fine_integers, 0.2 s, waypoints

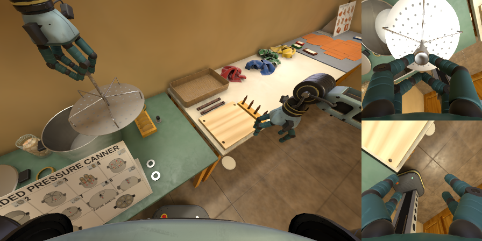R 406 -353 232, 0 1 -100, -31 -95 0, 79, tips 19 -48 131, 19 47 131, -19 47 131, -19 -47 131. L 445 269 477, 0 -1 -100, -1 -100 1, 18, tips 18 17 130, 19 -18 130, -19 -5 127, -19 5 126. Base. Head 0 53. Camera 127 0 683, 60 0 -80, 0 -100 0
40587,-35304,23216,-30976,4922,40,7926,1857,-4798,13122,1857,4748,13098,-1857,4744,13095,-1857,-4740,13100,44481,26879,47663,31328,-130,51,1810,1846,1665,12993,1857,-1765,13040,-1857,-491,12660,-1857,529,12648,0,0,0,9,9243

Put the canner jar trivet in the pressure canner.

40418,-35592,22934,-31068,4324,27,7952,1857,-4786,13081,1857,4709,13072,-1857,4710,13072,-1857,-4708,13072,45033,34639,45492,31418,-267,35,308,1849,-434,12000,1857,1542,11236,-1857,1416,11457,-1857,-1471,11427,5,-17,-6,-10,9243
